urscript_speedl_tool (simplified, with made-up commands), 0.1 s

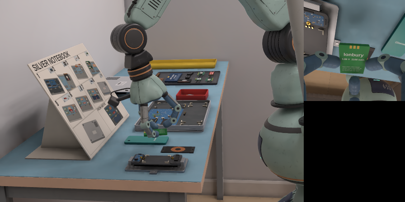R 4 371 1154, 27 96 4, 41 -15 90, 34, tips 0 -32 134, 22 14 134, -14 8 129. Base. Camera 435, -1 24 97, 100 5 0

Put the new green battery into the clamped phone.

speedl(in_tool([-0.096, -0.170, 0.036, 0.15, -0.10, 0.52]), a=5)
rq_move(220)
set_thumb([0.000, 0.000, 0.000])
set_index([0.000, 0.000, 0.000])
set_middle([0.000, 0.000, 0.000])
set_base([0.000, 0.000, 0.00])
